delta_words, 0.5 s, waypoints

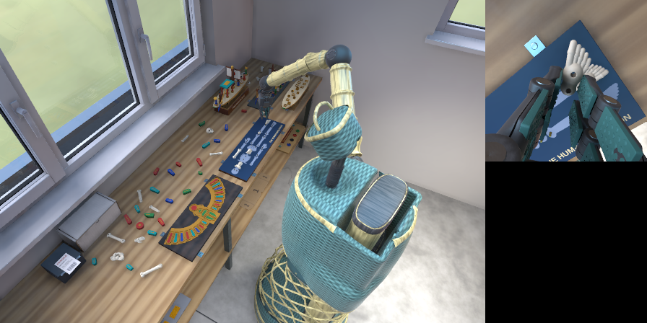R 150 1268 1585, -1 100 1, 99 1 12, 20. Base. Camera 1348, 1 73 68, 100 -1 0

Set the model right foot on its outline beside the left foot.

R right 44 down 4 near 25 cw 25 close 4 B500500500
